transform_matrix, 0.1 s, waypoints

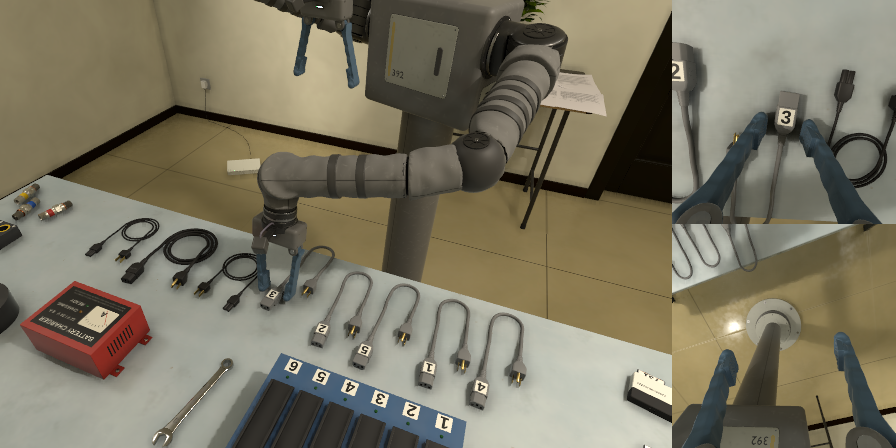R 327 -94 362, 0 0 -100, 20 -98 0, 124. L 625 45 23, 17 5 -98, 28 -96 0, 44. Camera 1011 527 667, -60 -51 -61, -66 75 3
right matrix: 0.981 0.195 -0.001 0.327 0.195 -0.981 0.002 -0.094 0.000 -0.002 -1.000 0.362; gripper: 0.124
left matrix: 0.946 0.277 0.168 0.625 0.274 -0.961 0.046 0.045 0.174 0.003 -0.985 0.023; gripper: 0.044

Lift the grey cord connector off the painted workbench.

left matrix: 0.944 0.284 0.166 0.624 0.280 -0.959 0.050 0.045 0.174 -0.001 -0.985 0.019
